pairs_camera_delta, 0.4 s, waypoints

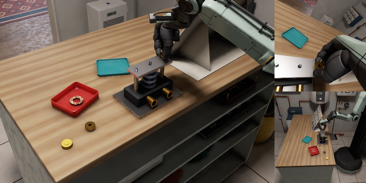R 85 -122 931, -3 79 61, -21 -61 77, 19, tips 20 37 149, 31 75 150, 8 76 150, -13 51 67. Camera 628, 2 -78 -62

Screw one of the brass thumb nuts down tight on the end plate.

position x=+1 y=-1 z=+0 rotation rx=-0.9 ry=+29.1 rz=+22.2 grip=-15 thumb thumb_x=+1 thumb_y=+20 thumb_z=-6 index index_x=-1 index_y=-9 index_z=-2 middle middle_x=+0 middle_y=-8 middle_z=-3 ring ring_x=+0 ring_y=-1 ring_z=+1
